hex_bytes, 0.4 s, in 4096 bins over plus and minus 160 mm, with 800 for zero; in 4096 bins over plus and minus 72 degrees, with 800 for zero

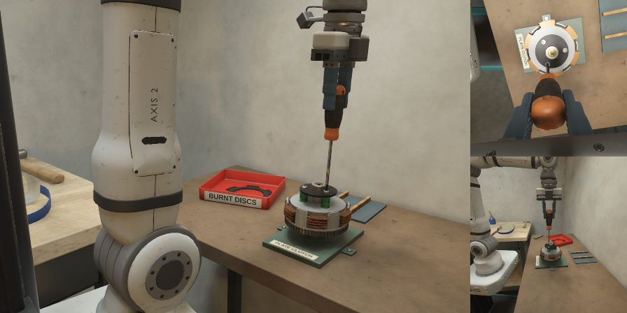R 184 93 728, -1 100 1, 72 0 70, 31. Camera 384, 0 26 96, 100 -2 0

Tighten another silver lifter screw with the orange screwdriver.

8007DC8027EA805DA8FF8
